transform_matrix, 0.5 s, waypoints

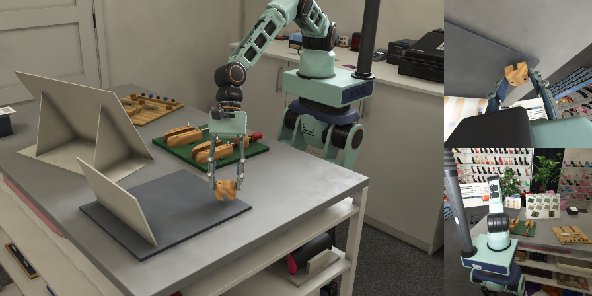R 732 270 66, 34 33 -88, -69 73 1, 55. Base. Camera 1461 1073 638, -61 -68 -40, -75 66 1
matrix: -0.644 -0.686 0.339 0.732 -0.601 0.728 0.330 0.270 -0.473 0.009 -0.881 0.066; gripper: 0.055
base: 0.000 0.000 0.000

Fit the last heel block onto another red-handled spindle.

matrix: -0.316 -0.934 0.169 0.678 -0.893 0.353 0.280 0.195 -0.321 -0.062 -0.945 0.102; gripper: 0.046
